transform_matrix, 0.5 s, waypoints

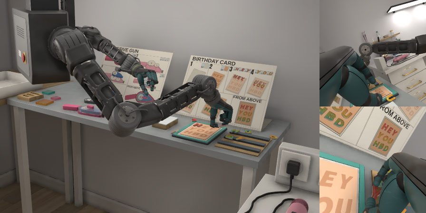R 596 -429 895, 1 -8 -100, 100 9 0, 14, tips 18 26 107, 18 66 108, 6 44 66, -10 42 58. L 411 -147 1003, -9 -67 -74, -25 73 -64, 12, tips 15 -28 125, 15 -66 126, 6 -44 74, -10 -40 66. Base. Camera -364 -1582 1435, 48 83 -30, 87 -49 3
right matrix: -0.088 0.996 0.011 0.596 0.993 0.088 -0.075 -0.429 -0.076 0.004 -0.997 0.895; gripper: 0.014; thumb: 0.018 0.026 0.107; index: 0.018 0.066 0.108; middle: 0.006 0.044 0.066; ring: -0.010 0.042 0.058
left matrix: -0.964 -0.250 -0.090 0.411 -0.126 0.731 -0.671 -0.147 0.234 -0.636 -0.736 1.003; gripper: 0.012; thumb: 0.015 -0.028 0.125; index: 0.015 -0.066 0.126; middle: 0.006 -0.044 0.074; ring: -0.010 -0.040 0.066
base: 0.000 0.000 0.000

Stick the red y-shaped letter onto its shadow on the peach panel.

right matrix: -0.430 0.903 0.006 0.593 0.903 0.430 0.000 -0.374 -0.002 0.006 -1.000 0.879; gripper: 0.000; thumb: 0.017 0.028 0.106; index: 0.018 0.062 0.106; middle: 0.006 0.045 0.065
left matrix: -0.964 -0.250 -0.090 0.411 -0.126 0.730 -0.671 -0.147 0.233 -0.636 -0.736 1.003; middle: 0.006 -0.044 0.075; ring: -0.010 -0.040 0.067
